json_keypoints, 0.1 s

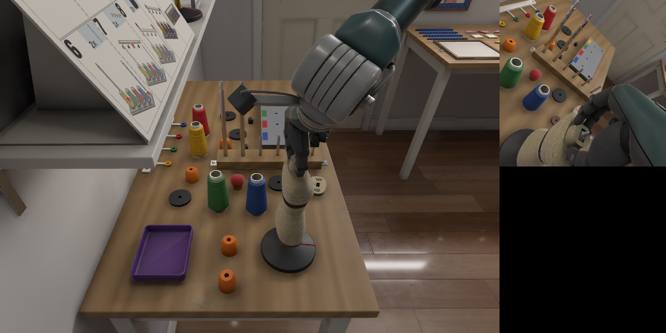R 466 -296 252, -5 -2 -100, 21 -98 1, 29, tips 15 24 124, 23 67 125, 6 68 125, -10 40 65, -21 39 58. Base. Camera 475 139 591, 13 -76 -63, -99 -16 -1
{"arm": {"points": [472.2, -294.0, 371.4, 461.4, -272.6, 251.3, 471.5, -320.3, 251.8], "thumb": [15.2, 23.8, 124.3], "index": [23.3, 67.2, 124.9], "middle": [6.4, 67.9, 124.7], "ring": [-9.7, 40.4, 64.7], "little": [-21.3, 39.3, 58.1]}, "base": [0.0, 0.0, 0.000]}

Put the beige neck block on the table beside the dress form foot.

{"arm": {"points": [472.0, -294.5, 369.9, 462.8, -281.6, 249.9, 469.4, -312.7, 250.2], "thumb": [16.0, 30.5, 123.5], "index": [23.0, 64.5, 124.5], "middle": [6.5, 65.7, 124.4], "ring": [-9.7, 40.4, 61.7], "little": [-21.2, 39.3, 56.2]}, "base": [-0.1, -0.1, 0.000]}
